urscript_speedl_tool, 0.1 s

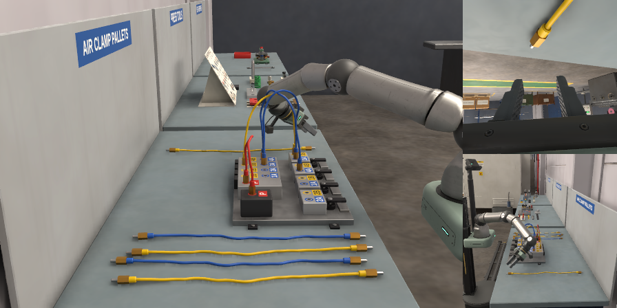R 272 476 1789, 69 63 35, -46 1 89, 41. Base. Camera 552, -1 30 95, 100 2 0

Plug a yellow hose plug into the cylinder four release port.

speedl(in_tool([0.000, 0.000, 0.000, 0.00, 0.00, 0.00]), a=5)
rq_move(160)
set_base([0.000, 0.000, 0.00])
